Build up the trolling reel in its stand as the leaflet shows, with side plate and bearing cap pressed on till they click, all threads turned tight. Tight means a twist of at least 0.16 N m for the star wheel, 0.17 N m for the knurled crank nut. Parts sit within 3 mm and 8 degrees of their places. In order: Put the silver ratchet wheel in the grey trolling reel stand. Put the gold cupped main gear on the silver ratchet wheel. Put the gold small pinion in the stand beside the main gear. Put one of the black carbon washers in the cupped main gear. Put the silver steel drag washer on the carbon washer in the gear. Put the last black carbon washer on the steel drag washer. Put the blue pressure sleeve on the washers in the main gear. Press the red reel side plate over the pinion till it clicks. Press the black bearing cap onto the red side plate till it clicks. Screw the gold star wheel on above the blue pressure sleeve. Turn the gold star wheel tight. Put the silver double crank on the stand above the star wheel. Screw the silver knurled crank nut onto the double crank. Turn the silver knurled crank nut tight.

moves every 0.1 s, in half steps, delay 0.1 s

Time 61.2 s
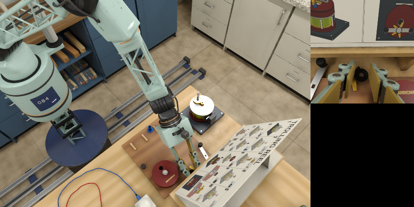C556 R526751330534574442414500449031e453580397

R476464529
R465442544
R463436552500502500500
R470434566500506502500
R483434581502512502500
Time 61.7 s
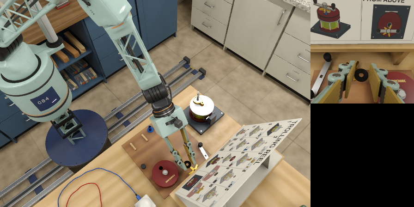C556 R520740338535574442414501449031e447569403

R501440590502516504500
R513444595502516504500
R524452600502516504500
R530458600500518502500
R534460600500518502500
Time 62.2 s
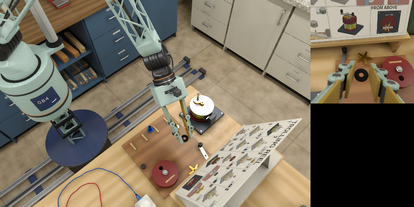C556 R520724362528575440409501459031e443556424

R536462598500518502500
R538464600500518502500
R542468601500516502500
R544472601500514502500
R544476599498512500500
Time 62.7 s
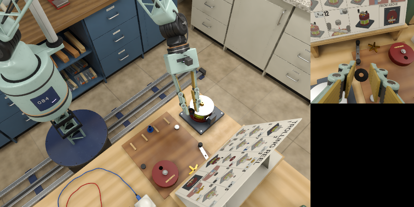C556 R529714389518575436404500474031e445555446

R541482589498510500500
R536490574500506500500
R525504552
R516514531
R507518512
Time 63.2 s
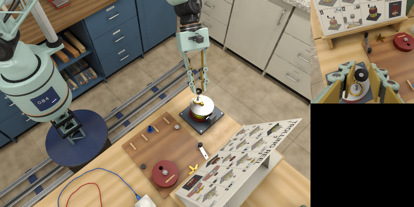C556 R538710411512575434402499481031e449560460

R504516504500500498500
R500512502
R500508500
hold
hold
